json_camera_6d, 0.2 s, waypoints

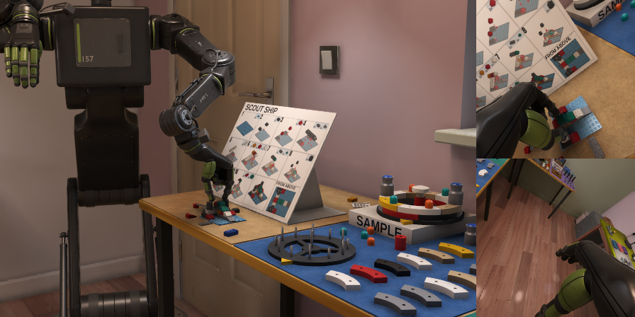R -481 -182 1425, 1 98 17, 22 17 -96, 96, tips 15 -12 123, 21 106 124, 4 106 125, -13 107 122, -28 104 102. L -49 93 1527, 1 98 18, -85 10 -52, 10, tips 15 -29 124, 15 -65 126, 6 -43 69, -10 -41 61, -22 -40 55. Base. Camera 416, -1 -98 -17
{"right": {"position": [-0.481, -0.182, 1.425], "rotation": [0.976, -0.045, 0.212, 0.216, 0.169, -0.962], "gripper": 0.096, "thumb": [0.015, -0.012, 0.123], "index": [0.021, 0.106, 0.124], "middle": [0.004, 0.106, 0.125], "ring": [-0.013, 0.107, 0.122], "little": [-0.028, 0.104, 0.102]}, "left": {"position": [-0.049, 0.093, 1.527], "rotation": [0.526, 0.147, -0.838, -0.851, 0.101, -0.516], "gripper": 0.010, "thumb": [0.015, -0.029, 0.124], "index": [0.015, -0.065, 0.126], "middle": [0.006, -0.043, 0.069], "ring": [-0.010, -0.041, 0.061], "little": [-0.022, -0.040, 0.055]}, "base": [0.000, 0.000, 0.000]}

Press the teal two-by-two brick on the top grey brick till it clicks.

{"right": {"position": [-0.481, -0.182, 1.425], "rotation": [0.976, -0.045, 0.212, 0.216, 0.168, -0.962], "gripper": 0.096, "thumb": [0.015, -0.012, 0.123], "index": [0.021, 0.106, 0.124], "middle": [0.004, 0.106, 0.125], "ring": [-0.013, 0.107, 0.122], "little": [-0.028, 0.104, 0.102]}, "left": {"position": [-0.056, 0.093, 1.523], "rotation": [0.526, 0.146, -0.838, -0.850, 0.102, -0.516], "gripper": 0.011, "thumb": [0.015, -0.029, 0.125], "index": [0.014, -0.065, 0.126], "middle": [0.006, -0.044, 0.071], "ring": [-0.010, -0.041, 0.063], "little": [-0.021, -0.039, 0.057]}, "base": [0.000, 0.000, 0.000]}
